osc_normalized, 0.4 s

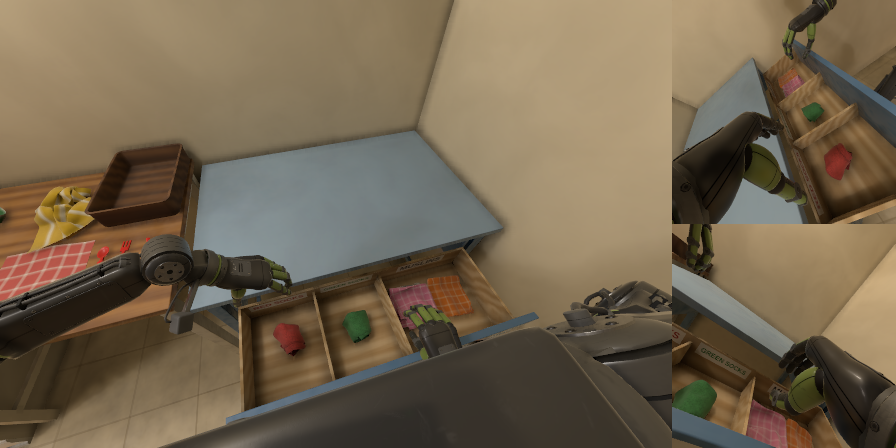R 190 -232 849, 63 1 -78, 78 -2 63, 36, tips 15 21 124, 21 72 125, 4 72 125, -12 73 122, -28 75 109. L 329 92 904, -1 1 -100, -3 100 1, 96, tips 15 11 123, 21 -104 125, 4 -104 125, -13 -105 122, -28 -103 103. Base. Head -15 52. Camera 93 -20 1432, 59 -16 -79, -26 -97 0

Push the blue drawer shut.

[-0.052, 0.045, 0.016, 0.002, -0.075, -0.004, 0.26, 0.000, 0.000, 0.000, 0.000, 0.000, 0.000, 0.000, 0.000, 0.000, 0.000, 0.000, 0.000, 0.000, 0.000, 0.000, 0.000, 0.000, 0.000, 0.000, 0.000, 0.000, -1.00, 0.000, 0.000, 0.000, 0.000, 0.000, 0.000, 0.000, 0.000, 0.000, 0.000, 0.000, 0.000, 0.000, 0.000, 0.000, 0.000, 0.000, 0.000, 0.000, 0.000]
